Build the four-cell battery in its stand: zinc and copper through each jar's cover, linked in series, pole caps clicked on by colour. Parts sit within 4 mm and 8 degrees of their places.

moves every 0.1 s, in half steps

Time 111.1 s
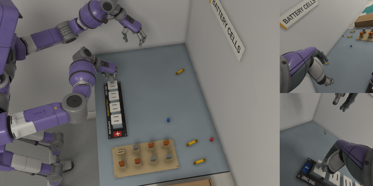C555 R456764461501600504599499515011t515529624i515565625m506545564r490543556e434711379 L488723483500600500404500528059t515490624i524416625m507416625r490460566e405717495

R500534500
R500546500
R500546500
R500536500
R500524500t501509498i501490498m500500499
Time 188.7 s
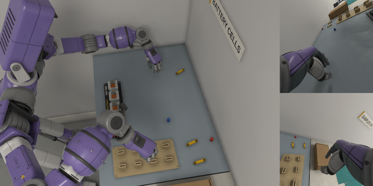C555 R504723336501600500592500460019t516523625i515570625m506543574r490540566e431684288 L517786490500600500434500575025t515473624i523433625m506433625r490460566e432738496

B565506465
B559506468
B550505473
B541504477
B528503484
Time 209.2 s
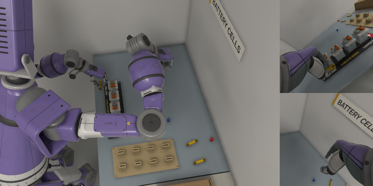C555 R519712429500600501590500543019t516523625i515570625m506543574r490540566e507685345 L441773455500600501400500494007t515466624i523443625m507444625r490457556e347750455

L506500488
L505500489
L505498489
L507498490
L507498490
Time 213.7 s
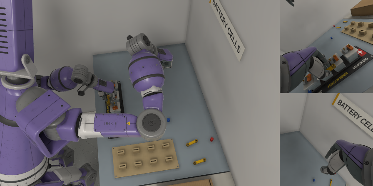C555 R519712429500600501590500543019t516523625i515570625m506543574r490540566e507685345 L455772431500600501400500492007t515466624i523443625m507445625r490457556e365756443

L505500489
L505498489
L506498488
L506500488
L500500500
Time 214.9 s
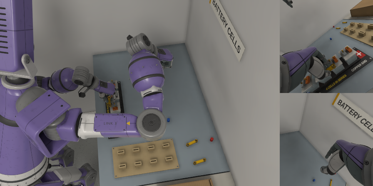C555 R519712429500600501590500543019t516523625i515570625m506543574r490540566e507685345 L456772429500600501400500492007t515466624i523443625m507445625r490457556e366757442

Rt499489501i501512502m499502515
Rt499477501i502523501m498514536
Rt500470499i504527499m497548547
Rt501475497i507522497m500558534
Ri506513498m502542513
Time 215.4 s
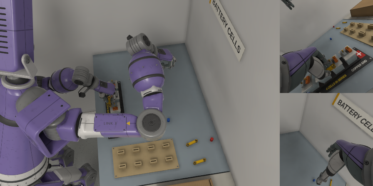C555 R519712429500600501590500543092t515491624i521602625m504593626r490540566e507685345 L456772429500600501400500492007t515466624i523443625m507445625r490457556e366757442

Rm502523501
Rm501509499
hold
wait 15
R502496496500502500500t499508501i501497500m500497500 L500502500t500490497i500504499m499506497
R506496492500506500500t499514501i501492500m500491500 Lt500497499i500501499m500502499
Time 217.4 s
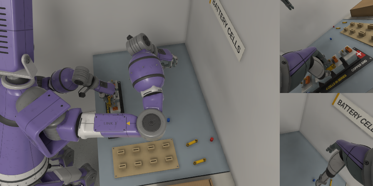C555 R519712428500600501590500543096t515489623i523603625m506606625r490540566e507685345 L456772429500600501400500492007t515467624i523443625m506445625r490457556e366757442

R513506484500514500500t500516501i500489500m500487500 Lt500501500i500499500m500499500
R518522478500522500500t500514500i500492499m500488500 Lt500501500i500498500m500499500
R525540468500530500500t500514500i500491499m500488500 Lt500501500i500498500m500498500
R529550461500536500500t500514500i500488500m500488500 L500496500t500502500i500497500m500498500
R533554456500538500500t500514500i500487500m500488500 L501478498t500503500i500496500m500497500e512490520
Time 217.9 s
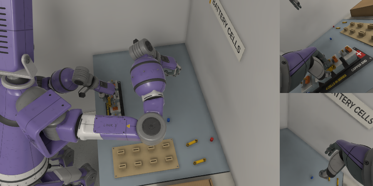C555 R524718422500600501597500522058t515513624i524586625m506586625r490540566e507688342 L456772429500600501400500492012t515469624i523441625m507442625r490457556e366757442

R533556456500538500500t500511500i500487500m500488500 L501458498t500501500e523480534
R534556455499540502500t500509500i500488500m500488500 L501440507i500497501m500498500e531470545
R533554456500540500500t500506500i500489500m500488500 L499432520499498502500m500496500r500502504e534462553
R533556456498542499500t500501500i500495500m500495500 L500430540499494502500r500503506e529460553
R532556458498540499500t500502500i500496500m500495500 L499436555499492502500r500503507
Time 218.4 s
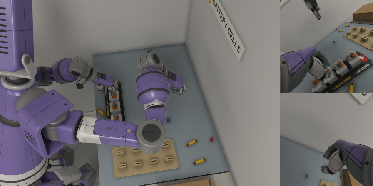C555 R533733411500600501599500487028t515526624i524568625m506569625r490540566e506692338 L456758432500600500400500490018t515470624i523437626m507437625r490459559e373749453

R532554458500540500500m500499500 L498444580500488500500r500501506
R533556456500540500500t500501500m500498500 L497452599500486500500
R532556455500540500500t500502500i500498500m500499500 L498462611500484500500
R532556455498540499500t501507498i500496499m500496499r500500499 L498466614500484500500r500500501
R533554456498540499500t500501500i500501500m500499500r500500501 L498470615500484500500
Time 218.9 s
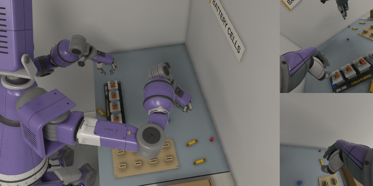C555 R541747399500600501588500453022t515529624i524565625m506566625r490540566e505696336 L455746457500600500402500478018t515470624i523437626m507437625r490460565e373741463

R532554458500538500500t500498500i500501500 L497472613500484500500
R533556456500540500500r500500501 L497472613502484501500
R532556458500540500500 L497472613502484501500
R532562458500538500500 L497470613501484498500
R531568457500538500500 L497472608501484498500
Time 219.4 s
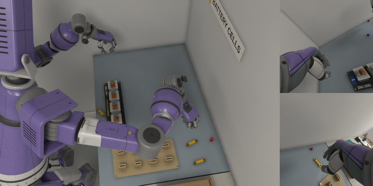C555 R550762388500600501567501425024t515527624i524566625m506566625r490540566e505701338 L454738486499600500406499465018t515470624i523437626m507436625r490460566e371733472

R531578457498538499500 L499476591502488501500
R532588460498536499500 L499484573502490501500
R523588472500528500500 L500498545
R514580480500518500500 L498508526501496498500
R505558491501508498500 L498508508
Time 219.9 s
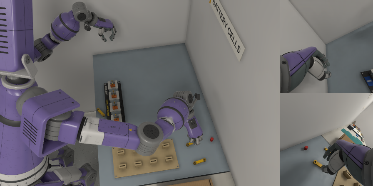C555 R557783380499600500544501410024t515527624i524566625m506566625r490540566e503710346 L454736503499600500409500458018t515470624i523437626m507436625r490460566e372727475

R502538496
R501518498
hold
hold
hold
hold
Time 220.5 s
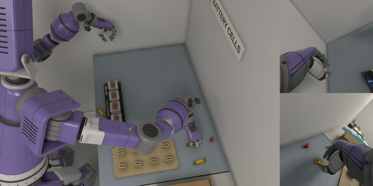C555 R557788379500600500543500410024t515527624i524566625m506566625r490540566e502712347 L454736503500600500409500458018t515470624i523437626m507436625r490460566e372728475

R497510501
R497520501
R498528499
R500524500
R500516500
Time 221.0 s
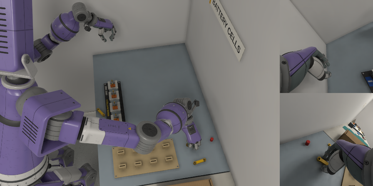C555 R557793379500600500543500410024t515527624i524566625m506566625r490540566e501715349 L454736503500600500409500458018t515470624i523437626m507436625r490460566e372728475

hold
Ri500501500
Rt500502500i500498500m501498500
Rt500504500i500496500m500496500
Rm500496500
Rt500504500i500496500m500495500
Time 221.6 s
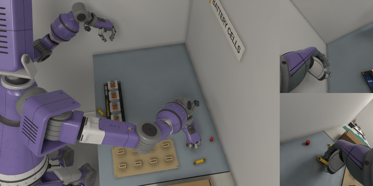C555 R557793379500600501543500410018t515529624i524562625m506562625r490540566e501715349 L454736503500600500409500458018t515470624i523437626m507436625r490460566e372728475

Rt500504500i500496500m500495500
Rt500504500i500496500m500495500
Rt500505500i500496500m500495500
Rt500505500i500496500m500495500
Rt500506500i500495500m500495500
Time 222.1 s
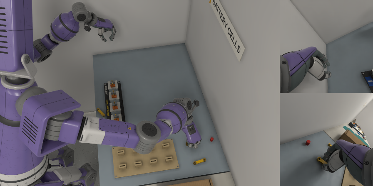C555 R557793379500600501543501410010t515531625i524557626m506555626r490540566e501715349 L453736503500600500409500458018t515470624i523437626m507436625r490460566e372728475

Rt500502500i500498500m500499500
Rt501508497i499498499m500498498r500500499
Rt501514495i499496498m500495497r500500497
R498502499t502517494i499494497m499493496
R496490503r500500497
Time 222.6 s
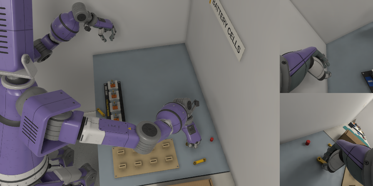C555 R556793379500600501543501410007t515533624i524556625m506555625r490540564e501715349 L454736503500600500409500458018t515470624i523437626m507436625r490460566e372728475

R489478508498496499500r500500497
R470472523500488500500t501515496r500500497
R450476537500482500500r500500497
R430478550499474502500
R415476562499468502500i498493498r500501497
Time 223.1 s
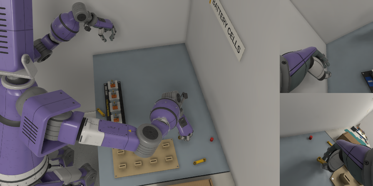C555 R545787388500600500556500417007t515534625i524556625m506555625r490540559e502712345 L454736503500600500409500458018t515470624i523437626m507436625r490460566e372728475

R405474568500466500500
R406474567500466500500
R407474567499466502500r500501498
R408474566499466502500
R407474569499466502500e504494540
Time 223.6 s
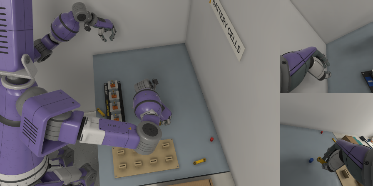C555 R523780403500600500577500436007t515534625i523556625m506555625r490542556e502713347 L454736503500600500409500458018t515470624i523437626m507436625r490460566e372728475

R407474569500466500500e509478554
R406472571500466500500e509466565
R405472568499466502500e505460574
R405474568501464503500e500454583
R408474566501466503500e493450589
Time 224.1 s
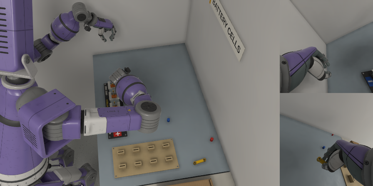C555 R496773422500600500594500465007t515534625i523556625m506555625r490542556e503705365 L454736503500600500409500458018t515470624i523437626m507436625r490460566e372728475

R405472568499466502500e484446597
R407472569500466500500e475450597
R407474567500466500500e468452594
R409476564499466502500e461464586
R408472566499466502500e457474579
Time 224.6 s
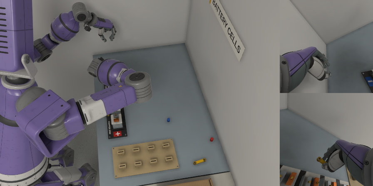C555 R472766439500600500600500495007t515534625i523556625m506555625r490542556e496692389 L454736503500600500409500458018t515470624i523437626m507436625r490460566e372728475

R412476563499468502500e453468575
R434484547500476500500e459470558
R456488534502482501500
R475504519
R488514510502496501500
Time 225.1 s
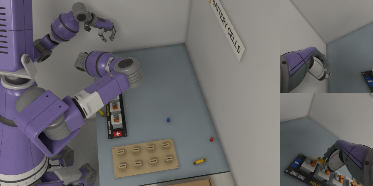C555 R459764449500600500599500512007t515534625i523556625m506555625r490542556e487688402 L454736503500600500409500458018t515470624i523437626m507436625r490460566e372728475

R496514503500498500500
hold
R500502500
hold
hold
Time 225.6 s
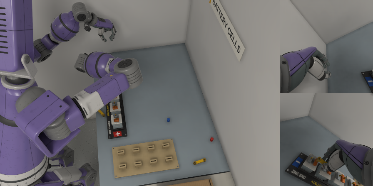C555 R458765449500600500599500513007t515534625i523556625m506555625r490542556e487689403 L454736503500600500409500458018t515470624i523437626m507436625r490460566e372728475

R503502499499498502500
R506506501498496504500
R506510501t500514495m500493497r499501500
R503510499501498503500
R501510498
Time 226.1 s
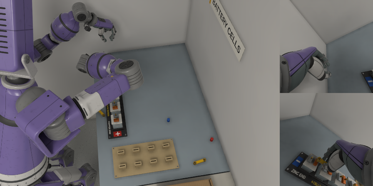C555 R459767449498600500599502515007t514534624i523556625m506555626r489543556e488689401 L454736503500600500409500458018t515470624i523437626m507436625r490460566e372728475

R500508500
R500508500
R498508499
R498508499
R500510500
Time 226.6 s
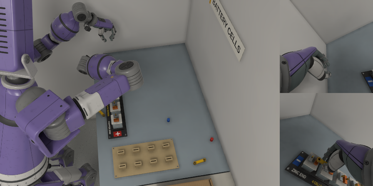C555 R459769449498600500599502515007t514534624i523556625m506556626r489543556e488691401 L454736503500600500409500458018t515470624i523437626m507436625r490460566e372728475

R500512500
R500512500
R500508500
R500504500
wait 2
Rt501509498i499496499m500495498
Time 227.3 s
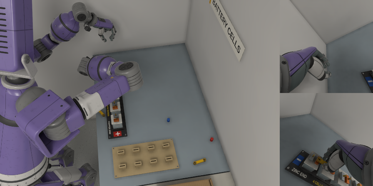C555 R459771449498600500599502515007t514534624i523556625m506556626r489543556e487692402 L454736503500600500409500458018t515470624i523437626m507436625r490460566e372728475

Rt500501500i500499500m500499500
Rt500499500i500501500m500501500
Rt500499500i500502500m500502500
Rt500499500i500502500m500502500
Rt500498500i500503500m500503500
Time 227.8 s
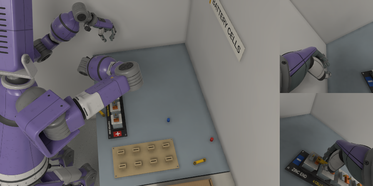C555 R459771449498600500599502515011t514531625i523558626m506558626r489543556e487692402 L454736503500600500409500458018t515470624i523437626m507436625r490460566e372728475

Rt500496500i500504500m500504500
Rt500498500i500504500m500505500r500499502
Rt501500500r501498506
Rr501497507
R500494500r500498506
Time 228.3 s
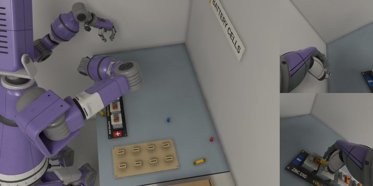C555 R459771449498600500599502515019t514529625i523563626m506563626r490541561e487692402 L454736503500600500409500458018t515470624i523437626m507436625r490460566e372728475

R500478500t501501500m500500499r500499504
R504468497500502500500r500500503
R512472490500504500500
R525486477500510500500
R545498460500516500500
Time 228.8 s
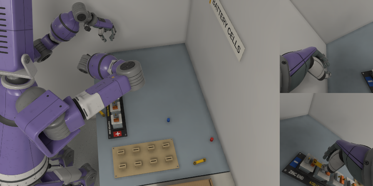C555 R462766447498600500599502511018t515530625i523563626m506563625r490540566e490689399 L454736503500600500409500458018t515470624i523437626m507436625r490460566e372728475

R562508444498524499500
R575514432498530499500
R585518422500534500500t500497500i500504500m500503500
R587518421500534500500
R587518421498534499500i500503500
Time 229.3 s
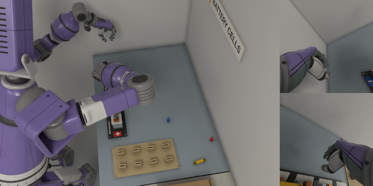C555 R481769430498600500599502486022t515528625i523566626m506565625r490540566e500690382 L454736503500600500409500458018t515470624i523437626m507436625r490460566e371728475

R587518421498534499500
R585518420498534499500
R585516422499534497500e518496424
R586516423501534498500
R587516421500534500500
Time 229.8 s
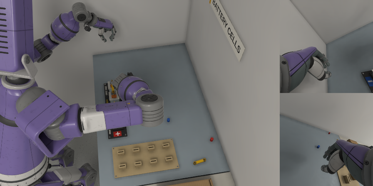C555 R503774410498600500590502456024t515527625i523566626m506566625r490540566e506690360 L454736503500600500409500458018t515470624i523437626m507436625r490460566e372728475

R585516422498532499500
R587518421498534499500
R586518423499534497500
R587516421499534497500e497500449
R584516424500532500500e496498460
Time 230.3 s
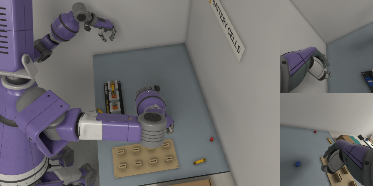C555 R525778390499600500573501432024t515527625i523566626m506566625r490540566e507690343 L454736503500600500409500458018t515470624i523437626m507436625r490460566e372728475

R587516421500534500500
R585518420498534499500
R587518421499534497500
R586516423499534497500
R584516424501534498500
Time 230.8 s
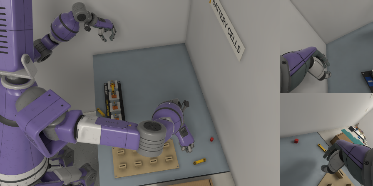C555 R546782371499600500552501415024t515527625i523566626m506566625r490540566e506692337 L454736503500600500409500458018t515470624i523437626m507436625r490460566e372728475

R579514428499530497500
R565512443499524497500
R545512460498518499500
R525518477500510500500
R512518490501504498500
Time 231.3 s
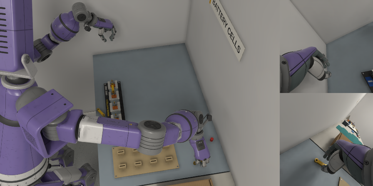C555 R563786356499600500531500405024t515527625i523566626m506566625r490540566e506697341 L454736503500600500409500458018t515470624i523437626m507436625r490460566e372728475

hold
hold
hold
R500512500
R501526498
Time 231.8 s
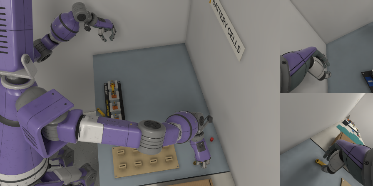C555 R563788356500600500531500405024t515527625i523566626m506566625r490540566e506698342 L454736503500600500409500458018t515470624i523437626m507436625r490460566e372728475

R500530500500498500500
R500526500
R500514500
hold
R498506499t500506500i500494500m500495500
